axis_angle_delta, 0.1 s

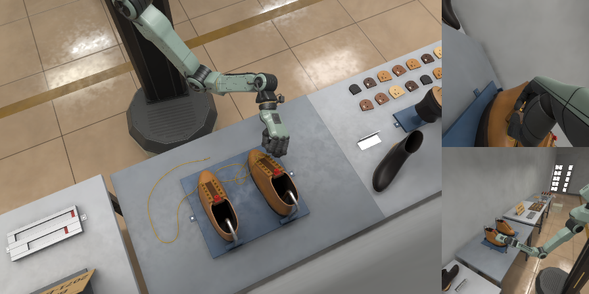R 684 364 107, 52 -39 -76, 85 31 43, 0, tips 22 42 129, 24 71 131, 8 53 89, -13 48 80. Camera 1082 100 1236, -38 8 -92, 23 97 -2

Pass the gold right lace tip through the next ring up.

position: 0.0 0.0 -0.1; rotation: -0.03 -0.94 -0.33 1.3; gripper: 0.0; thumb: 0.0 0.0 0.0; index: 0.0 -0.1 0.0; middle: 0.0 0.0 0.0; ring: 0.0 0.0 0.0
